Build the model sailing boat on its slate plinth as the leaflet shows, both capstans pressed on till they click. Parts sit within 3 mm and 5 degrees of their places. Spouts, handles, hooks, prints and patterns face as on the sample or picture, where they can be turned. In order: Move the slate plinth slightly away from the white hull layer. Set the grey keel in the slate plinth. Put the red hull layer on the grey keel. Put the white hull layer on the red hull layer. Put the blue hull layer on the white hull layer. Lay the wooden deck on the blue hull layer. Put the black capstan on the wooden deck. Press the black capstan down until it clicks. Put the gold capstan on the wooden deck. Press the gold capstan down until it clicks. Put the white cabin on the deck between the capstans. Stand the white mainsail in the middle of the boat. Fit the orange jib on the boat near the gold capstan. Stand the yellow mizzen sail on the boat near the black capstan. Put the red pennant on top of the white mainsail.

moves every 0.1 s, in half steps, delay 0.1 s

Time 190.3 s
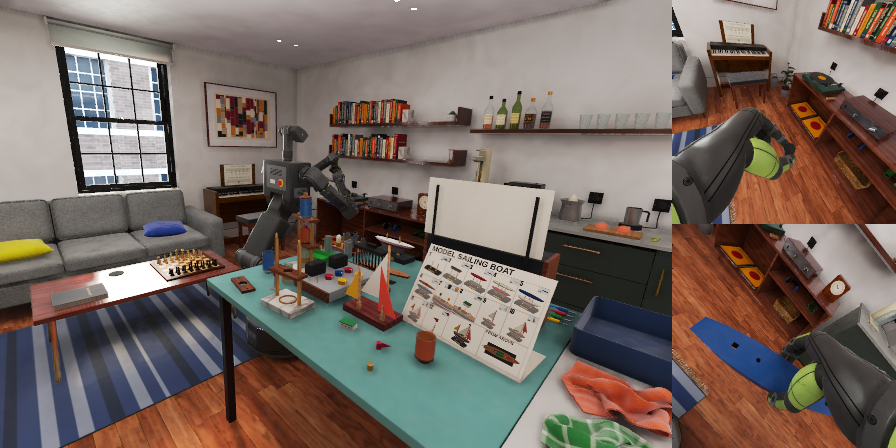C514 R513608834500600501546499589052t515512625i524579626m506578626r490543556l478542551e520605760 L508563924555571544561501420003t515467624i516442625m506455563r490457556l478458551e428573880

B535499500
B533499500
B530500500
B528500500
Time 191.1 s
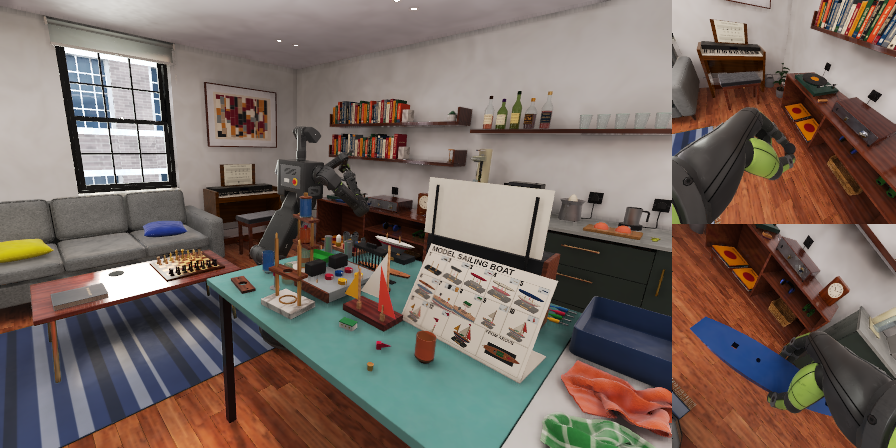C514 R532608854500600501546499589052t515512625i524579626m506578626r490543556l478542551e539605779 L527562943556571544561501420003t515467624i516442625m506455563r490457556l478458551e447573899

B516500500
B513500501
B511500500
L494502499 B509500500
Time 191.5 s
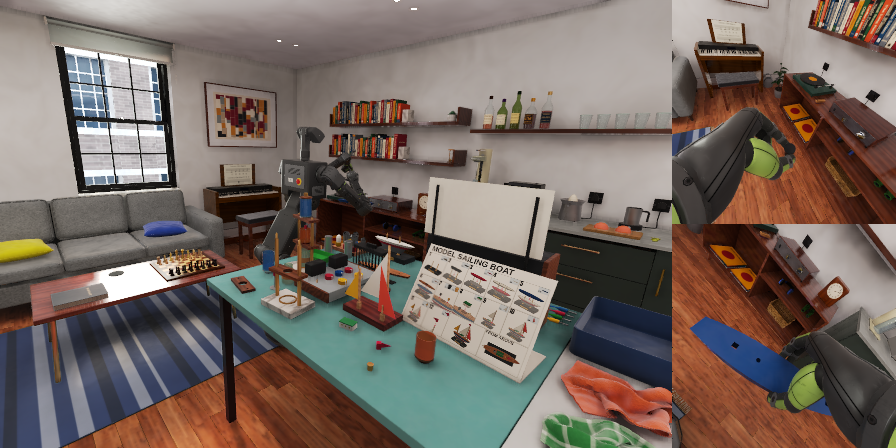C514 R537608859500600501546499589052t515512625i524579626m506578626r490543556l478542551e544605784 L532563948555571544561501420003t515467624i516442625m506455563r490457556l478458551e452573905

B506500500
B503500500
hold
hold
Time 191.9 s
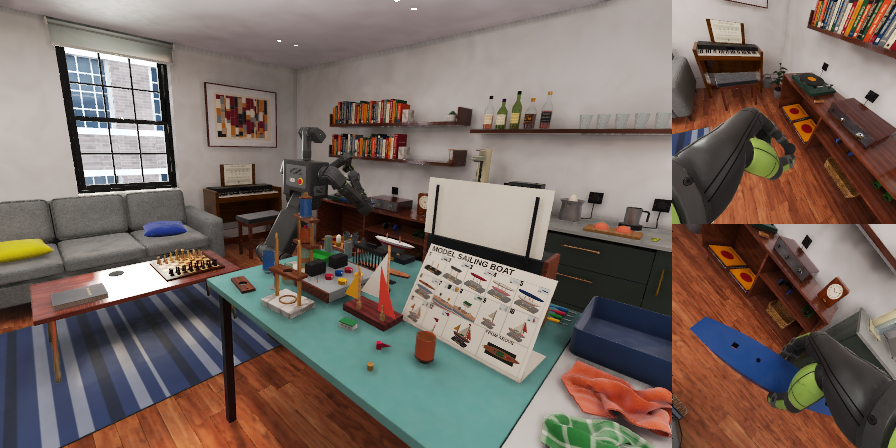C514 R539608861500600501546499589052t515512625i524579626m506578626r490543556l478542551e546605786 L534563950556571544561501420003t515467624i516442625m506455563r490457556l478458551e454573907

hold
hold
hold
hold
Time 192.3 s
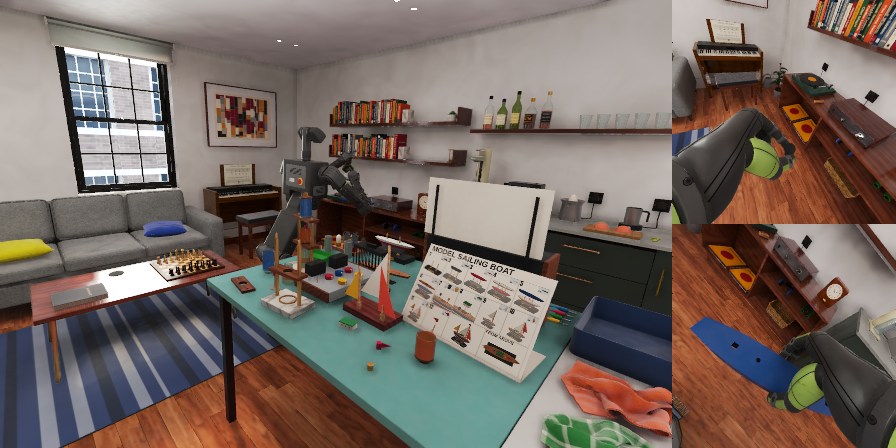C514 R538608861500600501546499589052t515512625i524579626m506578626r490543556l478542551e545605786 L534562950556571544561501420003t515467624i516442625m506455563r490457556l478458551e454573907

hold
hold
R500498490 L494500499
R508498476500502500500 L494500499500500500500
